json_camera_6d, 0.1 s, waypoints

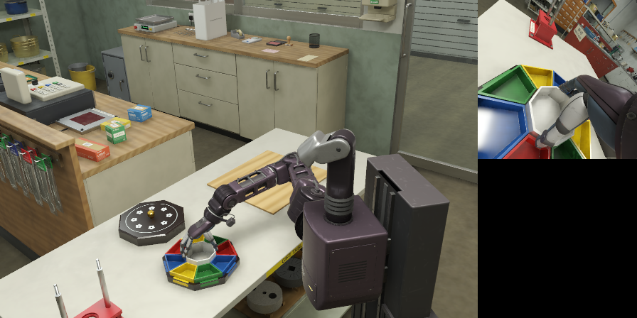R -125 298 1535, 2 91 40, -96 13 -26, 81, tips 13 -14 102, 17 91 103, 3 90 105, -11 90 102, -23 82 89. Base. Camera 1013, -5 -89 -46
{"arm": {"position": [-0.125, 0.298, 1.535], "rotation": [0.289, 0.381, -0.878, -0.957, 0.135, -0.256], "gripper": 0.081, "thumb": [0.013, -0.014, 0.102], "index": [0.017, 0.091, 0.103], "middle": [0.003, 0.090, 0.105], "ring": [-0.011, 0.090, 0.102], "little": [-0.023, 0.082, 0.089]}, "base": [0.000, 0.000, 0.000]}

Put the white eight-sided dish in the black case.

{"arm": {"position": [-0.125, 0.299, 1.535], "rotation": [0.292, 0.391, -0.873, -0.956, 0.143, -0.256], "gripper": 0.077, "thumb": [0.010, -0.002, 0.104], "index": [0.017, 0.085, 0.106], "middle": [0.003, 0.082, 0.106], "ring": [-0.011, 0.084, 0.104], "little": [-0.023, 0.083, 0.088]}, "base": [0.000, 0.000, 0.000]}
